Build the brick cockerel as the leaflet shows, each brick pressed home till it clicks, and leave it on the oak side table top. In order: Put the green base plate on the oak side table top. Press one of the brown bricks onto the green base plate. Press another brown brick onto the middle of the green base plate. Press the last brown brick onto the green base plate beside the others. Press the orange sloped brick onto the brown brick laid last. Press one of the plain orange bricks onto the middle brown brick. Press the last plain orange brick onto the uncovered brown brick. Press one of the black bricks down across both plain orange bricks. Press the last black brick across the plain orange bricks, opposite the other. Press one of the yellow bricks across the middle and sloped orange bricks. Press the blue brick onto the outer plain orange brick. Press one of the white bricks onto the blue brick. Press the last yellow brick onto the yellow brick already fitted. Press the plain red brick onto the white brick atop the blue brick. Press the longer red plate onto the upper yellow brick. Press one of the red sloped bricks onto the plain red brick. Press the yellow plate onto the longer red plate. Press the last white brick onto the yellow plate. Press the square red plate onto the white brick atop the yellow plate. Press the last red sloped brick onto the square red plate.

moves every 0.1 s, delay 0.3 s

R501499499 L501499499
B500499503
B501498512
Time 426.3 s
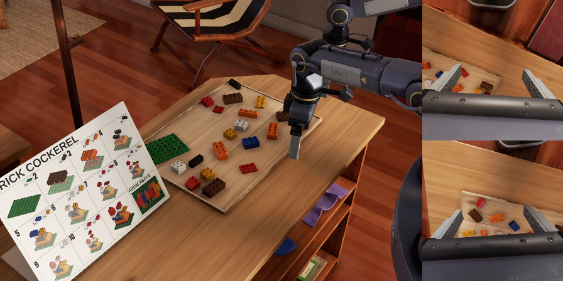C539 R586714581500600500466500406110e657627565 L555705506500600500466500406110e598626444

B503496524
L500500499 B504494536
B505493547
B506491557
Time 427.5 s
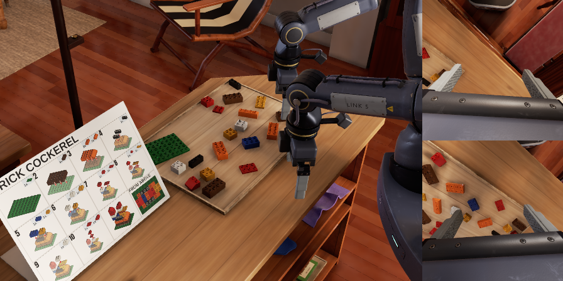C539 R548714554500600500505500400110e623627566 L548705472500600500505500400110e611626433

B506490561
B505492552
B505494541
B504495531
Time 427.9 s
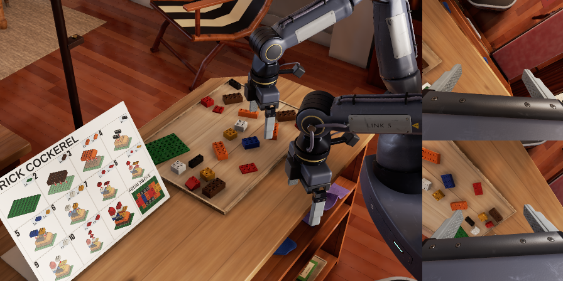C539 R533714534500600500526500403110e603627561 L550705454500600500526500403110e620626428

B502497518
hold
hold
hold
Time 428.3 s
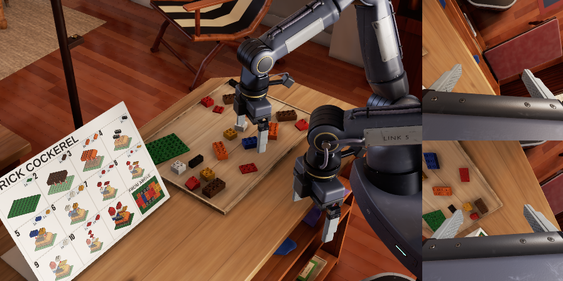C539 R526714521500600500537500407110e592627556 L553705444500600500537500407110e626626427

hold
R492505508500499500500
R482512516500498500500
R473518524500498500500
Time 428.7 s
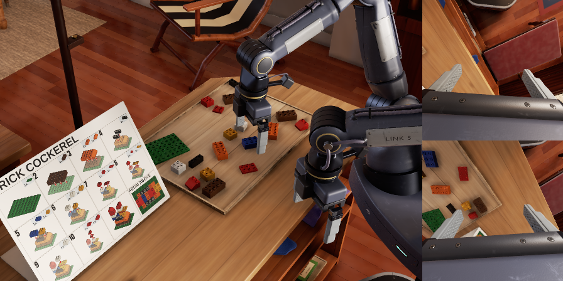C539 R527714521500600500537500407110e591627556 L553705444500600500537500407110e627626427

R468520528500497500500
R466521530500497501500
R466522530500497501500
R466522530500496501500
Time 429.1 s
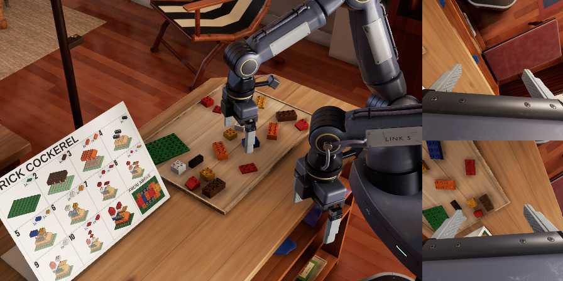C539 R518720529501600500539500408110e585629555 L553705444500600500537500407110e627626427

R467521529500496500497
R466522530500497501500
R466522529500497501496
R466522529501497501500
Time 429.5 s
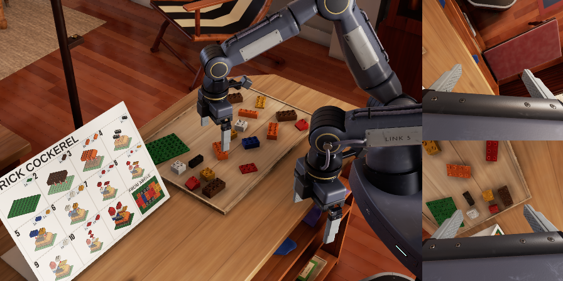C539 R503730542501600500545499411110e573636556 L553705444500600500537500407110e627626427

R466522529501496501500
R466523529500496501500
R467524529500497501500
R468525528500497501500
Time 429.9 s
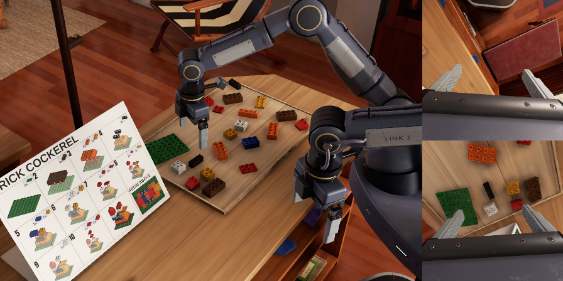C539 R490738553501600500548499412106e561647558 L553705444500600500537500407110e627626427

R469525526500497501500
R475525521501497500500
R484521514501498501500
R492512507
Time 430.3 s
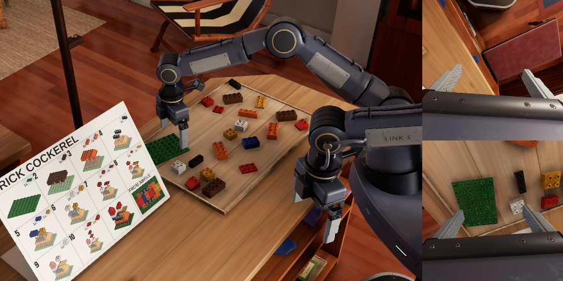C539 R473751567500600499553499415106e549664560 L553705444500600500537500407110e627626427

hold
hold
R501498499500500500500
hold
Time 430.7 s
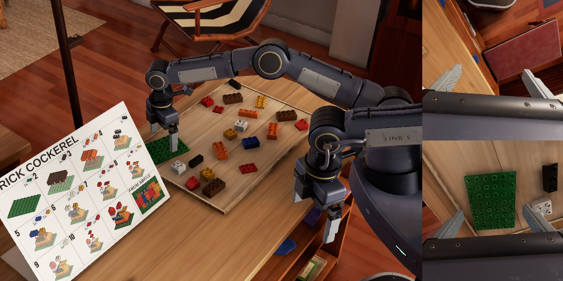C539 R467758572500600500555500417106e543680561 L553705444500600500537500407110e627626426

hold
R502499500
hold
R501503500
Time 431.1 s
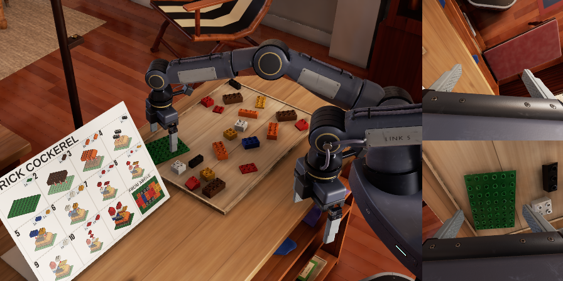C539 R467758572500600500555500417106e542680561 L553705444500600500537500407110e627626426

R501512499
R501519499
R502521500
R501515500
hold
R501500499
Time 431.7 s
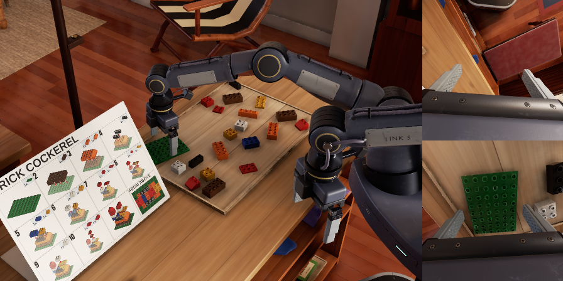C539 R467763572500600500555499417106e542683561 L553705444500600500537500407110e627626427

R501499499500500500460
R501499499500500500460
R501498499500500500460
hold
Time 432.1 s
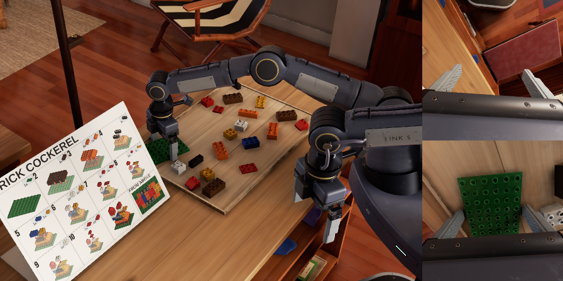C539 R467767572500600500555500417106e541685561 L553705444500600500537500407110e627626426

R502499500500500501460
R502499500500500501490
R502497500500500500490
R501487500500500500490
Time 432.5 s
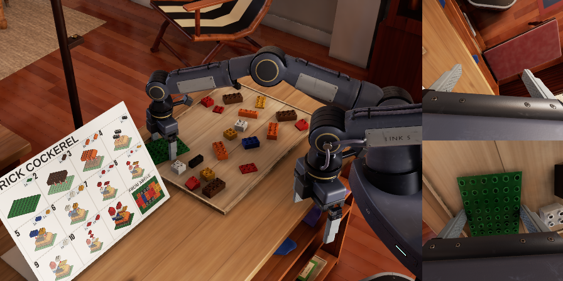C539 R467767572500600500555500417095e541685561 L553705444500600500537500407110e627626426

R502475498
R514473492501499500500
R527480485501497500500
R537487480500496500500
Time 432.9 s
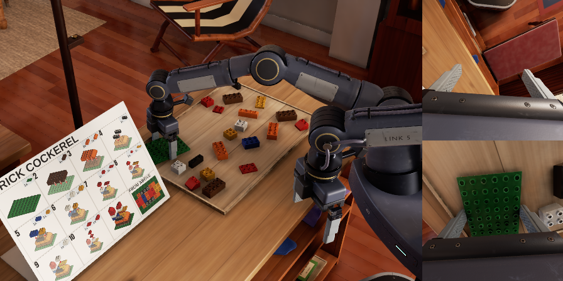C539 R467766572500600500555500417095e541684561 L553705444500600500537500407110e627626427

R544492477499495500500
R546495476499495499500
R547496474500495499500
R546498474500496499500
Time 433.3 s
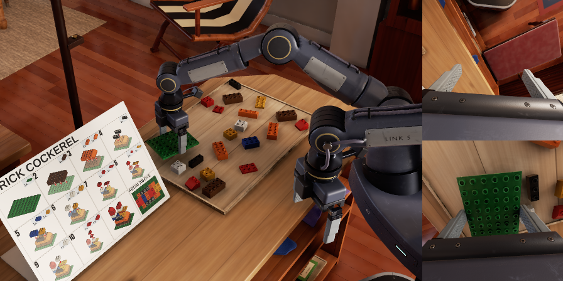C539 R476757567499600500558501419095e548666561 L553705444501600500537500407110e627626426

R545498475500495500500
R546499475500495500500
R546499474500495499500
R547500475500495499500
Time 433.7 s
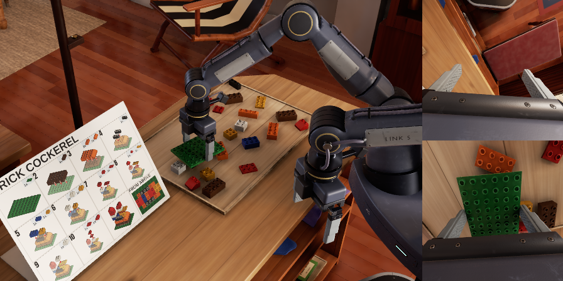C539 R495756556500600500564500423095e559651561 L553705444501600500537500407110e627626427

R546500475500495499500
R546501475500495500500
R545502475500496500500
R545503475499496500500
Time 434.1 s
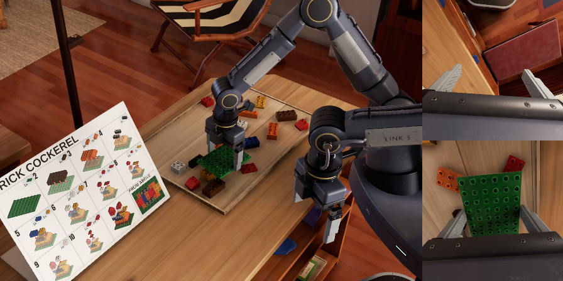C539 R514756546500600500569500428095e568641558 L553705444501600500537500407110e627626427

R544505476499495499500e509493495
R544511477500495499500e502496492
R540516479500496500500
R526521485500497500500
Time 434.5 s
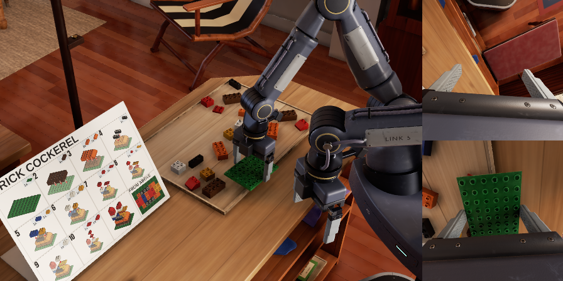C539 R533757535499600500574501432095e575635555 L553705444500600500537500407110e627626427

R513524493
R505519498
R502509500
R501502500
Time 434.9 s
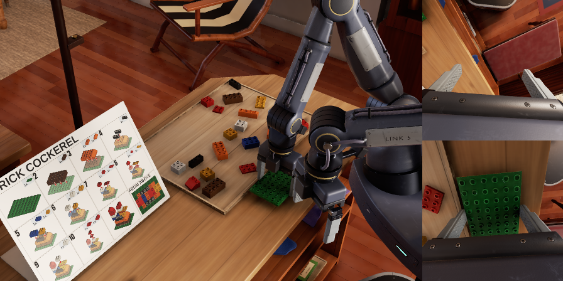C539 R548764527500600500578500437095e573634550 L553705444500600500537500407110e627626427

hold
hold
R500500500500499500510
R500500500500500501506
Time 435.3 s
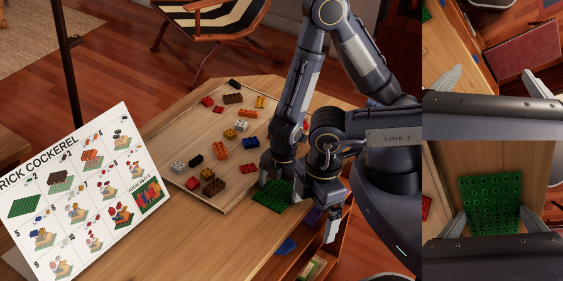C539 R550769526500600500578500437095e568637547 L553705444500600500537500407110e627626427

hold
R501500500500500500500
hold
R500500500
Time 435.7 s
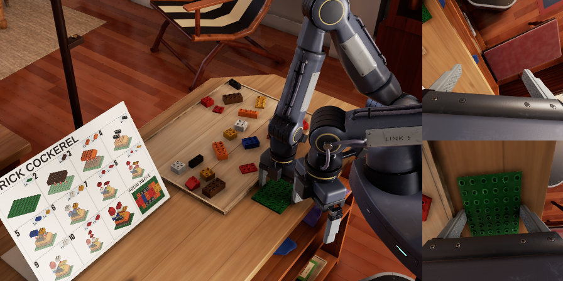C539 R550769526500600500578500438095e568637547 L553705444500600500537500407110e627626427

R500498500
R501492500
R500485502500500500496
R497482515500503500500
R493482530500505500494
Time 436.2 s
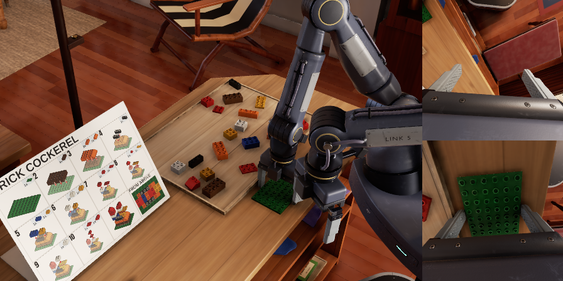C539 R549769526500600500578500438101e568637547 L553705444500600500537500407110e627626427

R491485541500507500500
R489489547500508500494
R488491551500509500500
R489492550500508500494
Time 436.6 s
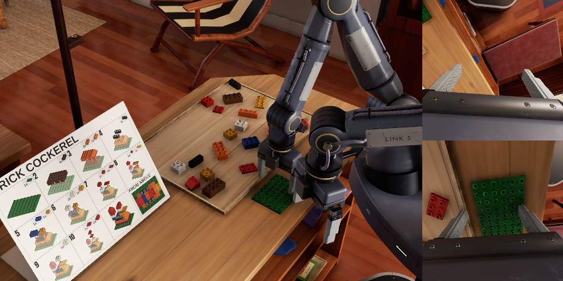C539 R548763530500600500577500436091e576634554 L553705444500600500537500407110e627626427

R488493551501508501500
R488494550501508501493
R489494550501509500500
R488494550500509500494
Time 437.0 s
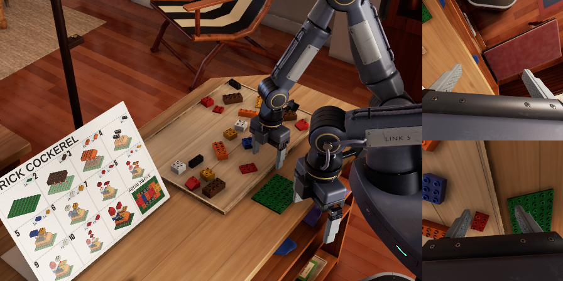C539 R543758554500600499567499426079e583633563 L553705444500600500537500407110e627626427

R488494550500508500500
R488495550501508500494
R488495551501508500500
R489496550500508500494
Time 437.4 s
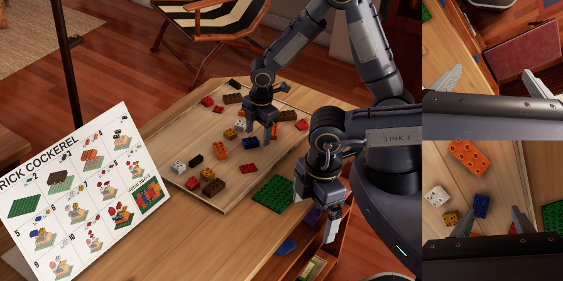C539 R537756575500600500557500418066e584635569 L553705444500600500537500407110e627626427

R489496550500509501500
R488497551501509501493
R488498552501508500500
R488500550500508500496
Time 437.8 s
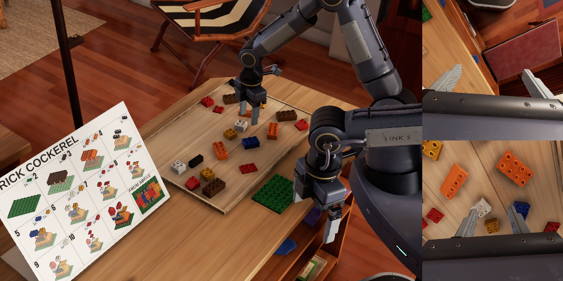C539 R532754597500600499547499412054e581639575 L553705444500600500537500407110e627626427

R489502549500509500500
R489505548501508500500
R492511538501506501500
R495514526501505501500
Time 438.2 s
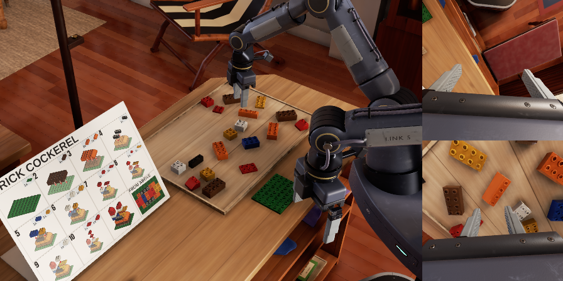C539 R526754619500600499536499407043e576648582 L553705444500600500537500407110e627626426

R498510513
R499502504
hold
hold
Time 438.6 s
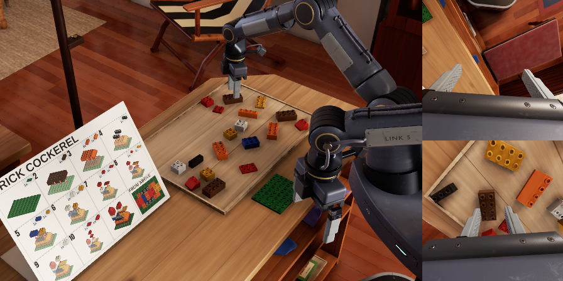C539 R523759636500600500526500403043e571659589 L553705444500600500537500407110e627626426

R501499499
hold
R502498498
hold
hold
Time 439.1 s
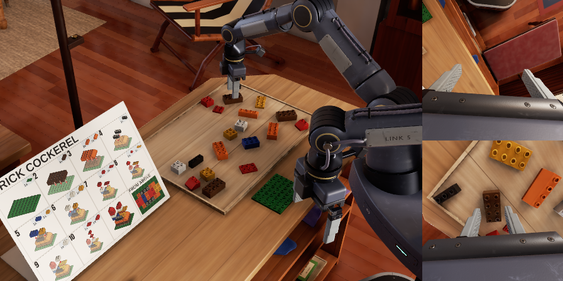C539 R522760637500600500526500403043e571661590 L553705444500600500537500407110e627626426

hold
R501505499
R501512500
R501515500
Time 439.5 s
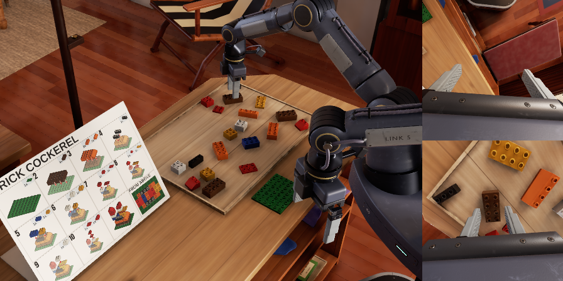C539 R522759637500600500526500403043e571660590 L553705444500600500537500407110e627626426

R500513500
R501508500
hold
hold
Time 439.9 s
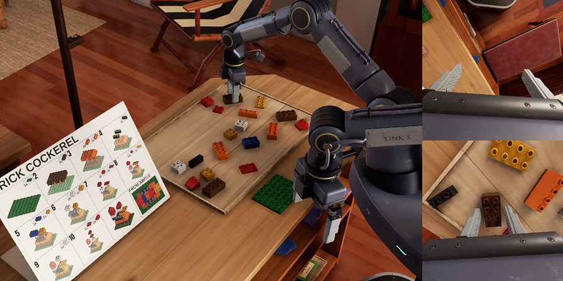C539 R522764637500600500526500403043e570663590 L553705444500600500537500407110e627626426

R501499499500500500460
R501499499500500500460
R501499499500500500460
hold
R501498500500500500469
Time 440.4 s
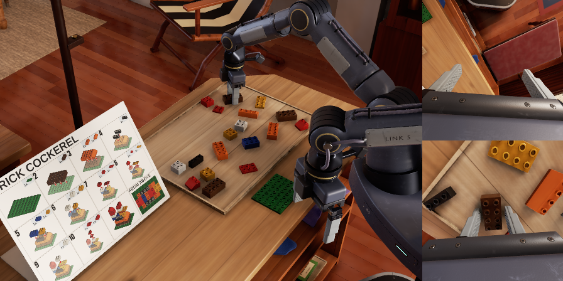C539 R522766637500600500526500403043e570664591 L553705444500600500537500407110e627626426

hold
hold
R501495499
R501490497
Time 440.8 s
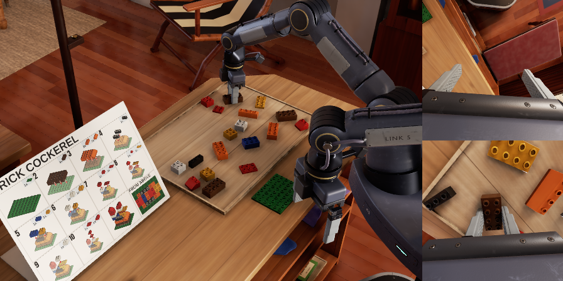C539 R522766637500600500526500403031e570664591 L553705444500600500537500407110e627626426

R504480487500503500500
R506474475500507500500
R509475460500511500500
R511484451500512500500
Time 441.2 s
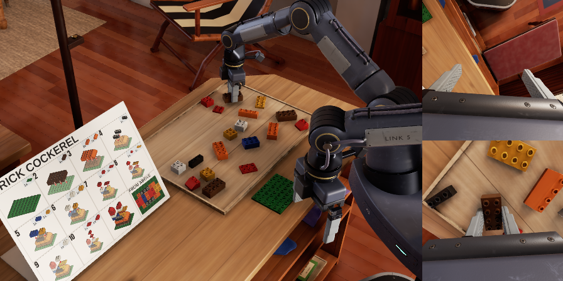C539 R522763636500600500525500403031e570663590 L553705444500600500537500407110e627626426

R512490447499512500500
R512494445499512500500
R512496445500512500500
R512498444500513500500
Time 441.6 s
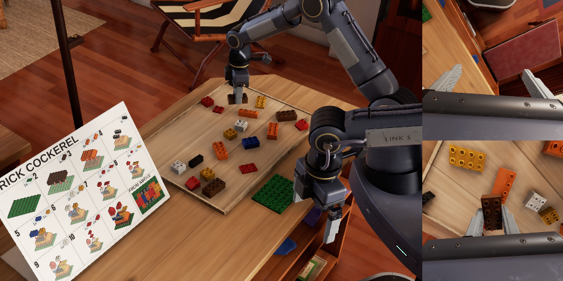C539 R526755619500600500510501400031e574649582 L553705444500600500537500407110e627626426

R512499444499513500500
R512500445499512499500
R512501445500512500500
R512502446500512500500
